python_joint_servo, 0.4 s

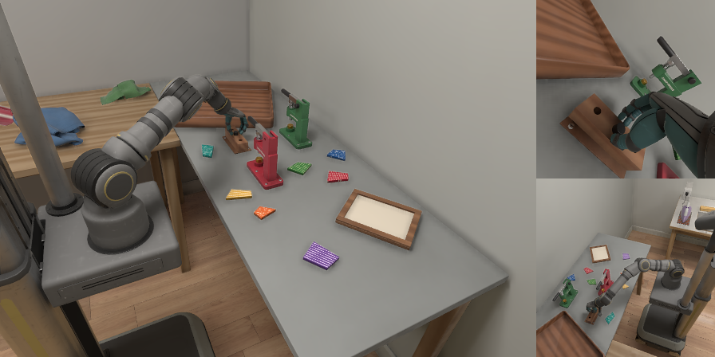R joints -27 64 43 60 99 -59 -96, 513 413 853, 0 0 -100, 100 1 0, 23, tips 13 21 104, 20 58 105, 6 57 105. Torso joints 515. Base. Camera 106 -688 1473, 36 73 -58, 90 -43 3
arm.servo_j([-0.471, 1.120, 0.754, 1.055, 1.726, -1.030, -1.671])
arm.gripper.move(0.023)
arm.move_thumb(0.013, 0.021, 0.104)
arm.move_index(0.020, 0.058, 0.105)
arm.move_middle(0.006, 0.057, 0.105)
torso.move(0.515)
base.move(0.000, 0.000, 0.000)

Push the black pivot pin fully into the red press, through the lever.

arm.gripper.move(0.011)
arm.move_thumb(0.013, 0.027, 0.104)
arm.move_index(0.020, 0.051, 0.105)
arm.move_middle(0.006, 0.047, 0.105)
